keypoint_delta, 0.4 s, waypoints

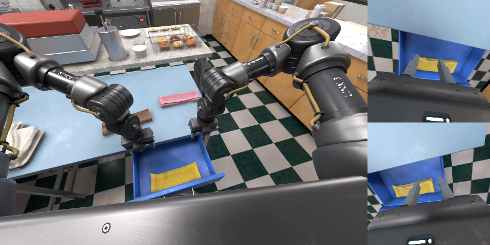R 70 513 296, -11 99 4, 96 9 26, 47. L -167 514 233, 8 99 8, 96 -10 25, 47. Base. Head -6 54. Camera 1425, 0 81 58, 100 0 0

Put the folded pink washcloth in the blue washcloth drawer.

R525479651486493522476498521 L515478651501492524510498530 B500500500 E500500
